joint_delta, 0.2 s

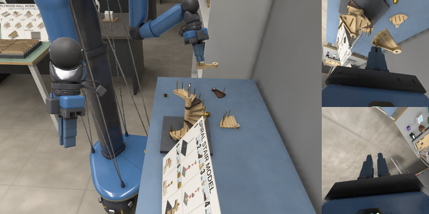R joints 26 -2 133 -17 -105 60, 395 -441 1118, 25 -43 -87, 96 -1 28, 16. L joints 8 -14 140 16 -100 -27, 405 202 1095, 45 -20 -87, 43 90 1, 3. Torso joints 830. Base. Camera 830 -578 1544, -50 59 -64, 77 63 -2

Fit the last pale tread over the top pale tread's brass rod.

L421486523524482471497
